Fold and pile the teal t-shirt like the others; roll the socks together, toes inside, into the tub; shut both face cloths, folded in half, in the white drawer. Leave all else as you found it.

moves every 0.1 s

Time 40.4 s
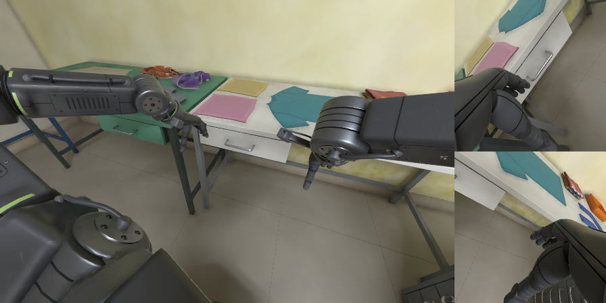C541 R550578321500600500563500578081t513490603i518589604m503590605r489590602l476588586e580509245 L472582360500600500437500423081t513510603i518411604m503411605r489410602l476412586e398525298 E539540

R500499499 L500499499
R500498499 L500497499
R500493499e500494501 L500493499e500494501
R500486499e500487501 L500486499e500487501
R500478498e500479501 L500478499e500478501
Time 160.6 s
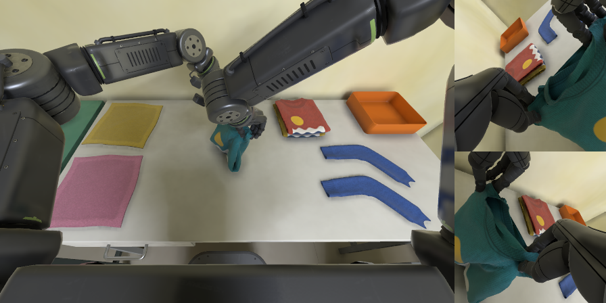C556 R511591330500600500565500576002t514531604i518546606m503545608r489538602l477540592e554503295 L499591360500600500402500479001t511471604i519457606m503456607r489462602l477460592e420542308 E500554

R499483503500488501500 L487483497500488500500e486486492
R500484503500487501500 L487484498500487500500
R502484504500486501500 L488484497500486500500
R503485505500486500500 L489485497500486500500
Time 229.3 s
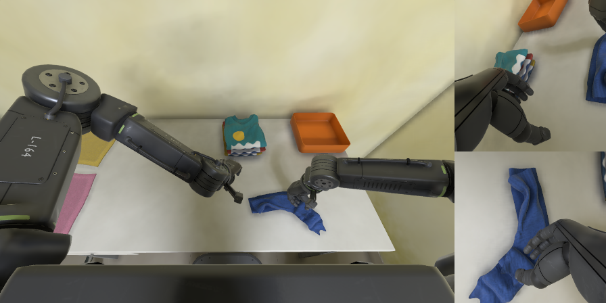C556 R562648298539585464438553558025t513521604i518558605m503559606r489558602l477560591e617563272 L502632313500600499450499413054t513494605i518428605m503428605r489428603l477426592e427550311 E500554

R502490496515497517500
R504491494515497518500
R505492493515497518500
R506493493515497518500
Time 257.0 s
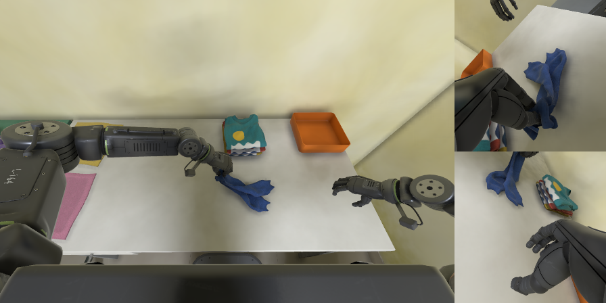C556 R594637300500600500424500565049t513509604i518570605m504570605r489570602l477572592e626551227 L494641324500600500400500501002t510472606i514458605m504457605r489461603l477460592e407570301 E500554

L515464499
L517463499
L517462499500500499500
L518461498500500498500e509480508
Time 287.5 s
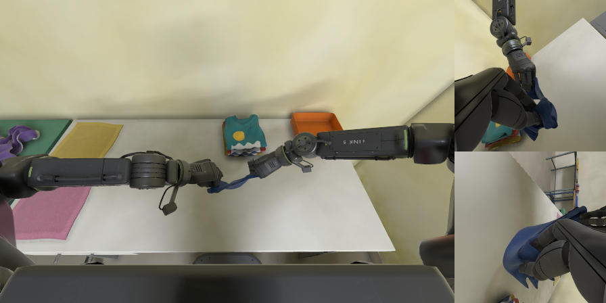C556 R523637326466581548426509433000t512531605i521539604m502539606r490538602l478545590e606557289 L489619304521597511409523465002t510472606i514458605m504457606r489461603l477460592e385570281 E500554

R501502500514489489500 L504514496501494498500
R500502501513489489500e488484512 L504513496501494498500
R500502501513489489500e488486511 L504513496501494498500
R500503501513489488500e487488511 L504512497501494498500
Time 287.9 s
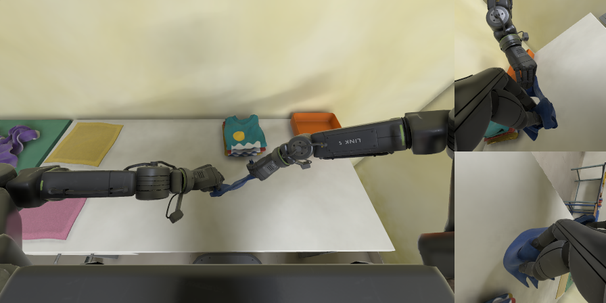C556 R524638327470577556437528427000t512531605i521539604m502539606r490538602l478545590e602551293 L490624303522597513413526459002t509472606i514458605m504457606r489461603l477460592e386577279 E500554

R501502501513489488500e486487511 L505512497501493498500
R500503500513489488500e487490510 L505512497501493498500
R500502501513489488500e488492509 L505511497501493498500
R500503500513490488500e491498507 L505511498501493498500
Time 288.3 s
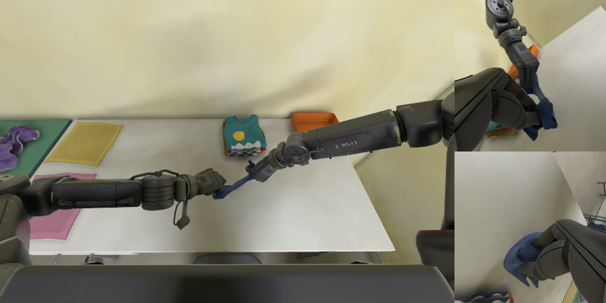C556 R524639327472572563451546426000t512531605i521539604m502539606r490538602l478545590e598547296 L492628303523596516417528453002t509472606i514458605m504456606r489461603l477460592e388583278 E500554

R500502501513490488500e495506504 L505511498501493498500
R501503501513490487500e498513502 L505511498501493498500
R501503501513490487500e500515501 L506511498501493498500
R501503501513490487500e500517501 L506510498501492498500
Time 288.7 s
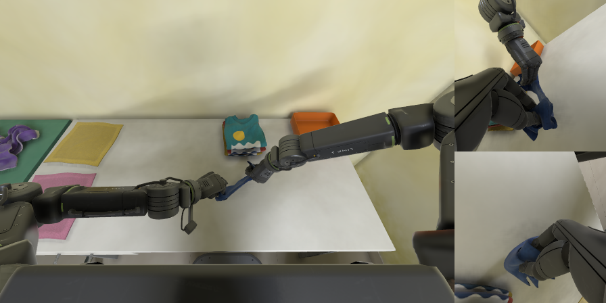C556 R524639328475567570468563429000t512531605i521539604m502539606r490538602l478545590e597549297 L494631302524595519421530446002t509472606i514458605m504456606r489461603l477460592e390589276 E500554

R501503501513490487500e499517501 L506510498501492497500e507514496
R501503501513490486500e498517502 L505510498502492497500e509516493
R501502501512491486500 L506510499502492497500e508517492
R500502501512491486500 L506511499501492498500e509519490
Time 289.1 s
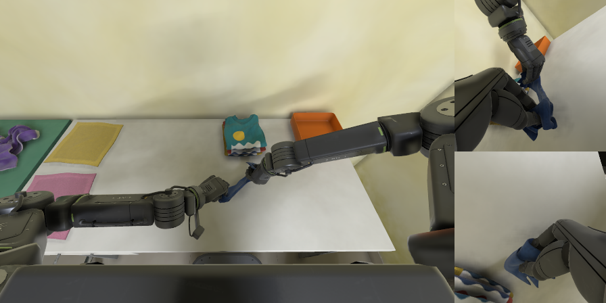C556 R524640329476560576486576436000t512531605i521539604m502540606r490538602l478545590e596555298 L495635302525594522427533440002t509472606i514458605m504456606r489461603l477460592e392594273 E500554

R500502501512491486500e491511506 L506510499501492498500e510519491
R500503501512491486500e492515505 L506509499501492498500e510518491
R501503502512491486500 L506509499502491497500e510518491
R501503501512492486500 L506508499502491497500e510516491
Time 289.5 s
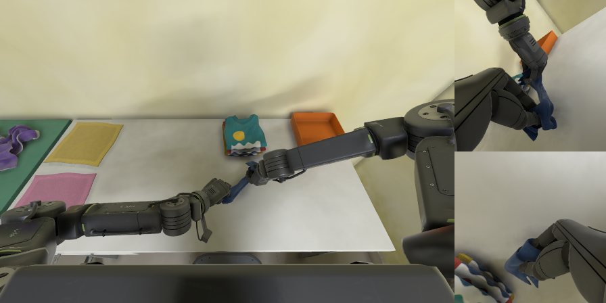C556 R525641330477553582505584446000t512531605i521539604m502540606r490538602l478545590e593559300 L497638303525593526434536434002t509472605i514458605m504456606r489461603l477460592e395600270 E500554

L504506499e507512493
R500500500505497494500 Lr500501499
hold
hold
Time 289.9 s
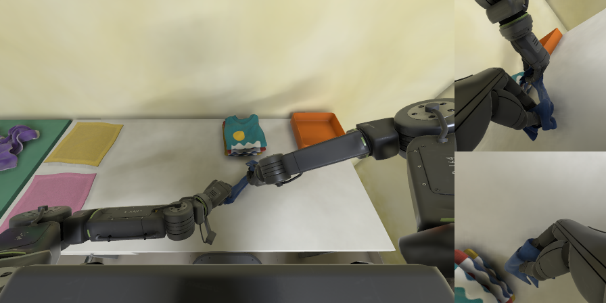C556 R525641331478550584513587452000t512531605i521539604m502540606r490538602l478545590e591560301 L498639303525593528438537431002t509472605i514458605m504456606r489461602l477460592e397603269 E500554

hold
hold
hold
R500500498
R501500498
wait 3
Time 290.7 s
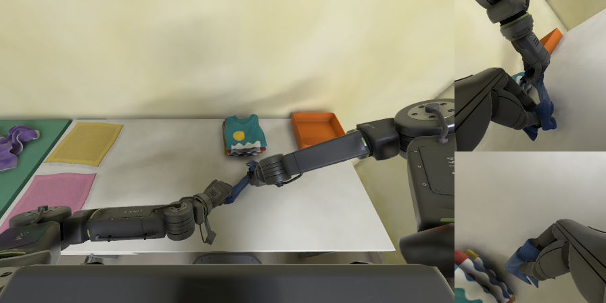C556 R525641330478550584513587452000t512531605i521539604m502540606r490538602l478545590e591560301 L498639303525593528438537431002t509472605i514458605m504456606r489461602l477460592e397603269 E500554

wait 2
R500501499 L501502499
R500503499 L501504499
R501505498500501500500 L501506499
R501506498 L501507499500501500500
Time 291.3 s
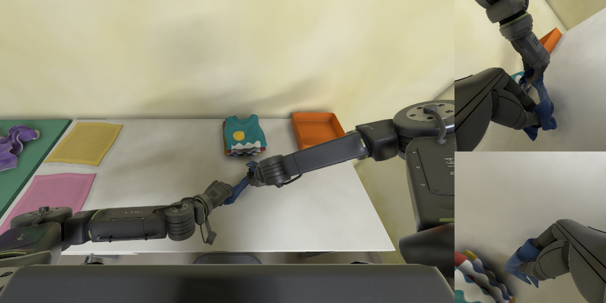C556 R525642330478550584513587452000t512531605i521539604m502540606r490538602l478545590e591560301 L498641303525593528437537432002t509472605i514458605m504456606r489461602l477460592e397604268 E500554

R502507497 L501509499
R503508496500501500500 L502509499500502500500
R504508495500502500500 L503510498
R504508495500503500500 L503509498500502500500
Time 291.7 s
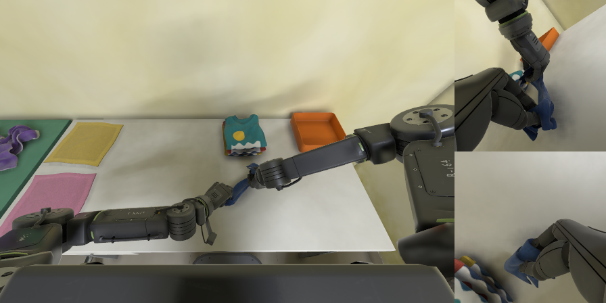C556 R526645329479550584512587451000t512531605i521539604m502540606r490538602l478545590e591562301 L499644303526593527436537433002t509472605i514458605m504456606r489461602l477460592e398605268 E500554

R505508494500503500500 L503510498500503500500
R506507492500504500500 L504509498500504500500
R508507490501505500500 L505510497500505500500
R510507488501506500500 L506510496500506500500
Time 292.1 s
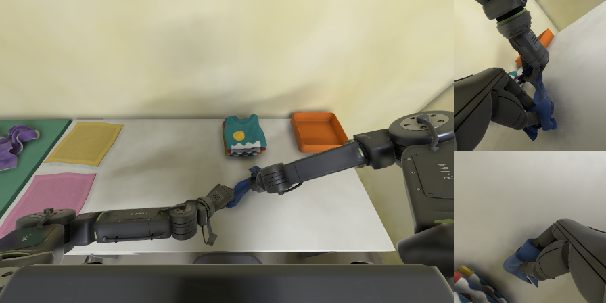C556 R528648327483550585509587451000t512531605i521539604m502540606r490538602l478545590e592565300 L501647302527593526433537436002t509472605i514458605m504456606r489461602l477460592e398605268 E500554

R512507485501507500500 L507510495500507500500
R513506484501507500500 L507510495500508500500
R513506483501508500500 L508509494500508500500
R514506483501509500500e507508493 L507509494500508500500
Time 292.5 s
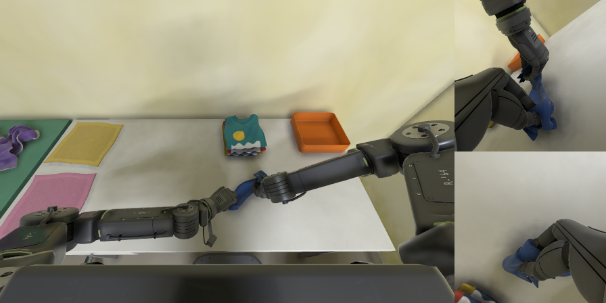C556 R533650322491549587505587451000t512531605i521539604m502540606r490538602l478545590e595568297 L503651301529593523428537442002t509472606i514458605m504456606r489461602l477460592e399605269 E500554

R513506483501509500500e506507494 L507508494500508500500
R512505484501508500500 L507508495500508499500
R510504485501508500500 L506507495500508499500
R509504485500508500500 L506507495500507500500
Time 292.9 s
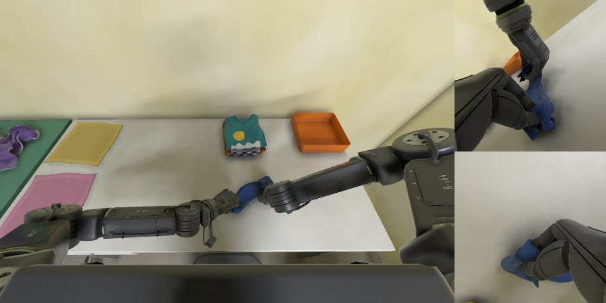C556 R537652317499548588500588452000t512531605i521539604m502540606r490538602l478545590e596571295 L505654299531593521423538449002t509472606i514458605m504456606r489461602l477460592e400605270 E500554

R509503486501508500500 L505506495500507500500
R509503486500508500500 L505506496500507500500
R508503487501508499500 L505505496500507500500
R507503487500508500500 L505505497500506500500
